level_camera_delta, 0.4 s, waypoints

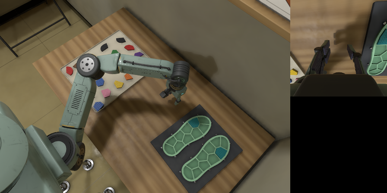R 139 898 390, 1 100 0, 57 -1 -82, 52. Base. Camera 962, 0 91 40, 100 0 0

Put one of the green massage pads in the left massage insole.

R386500613500470501500 B500500500
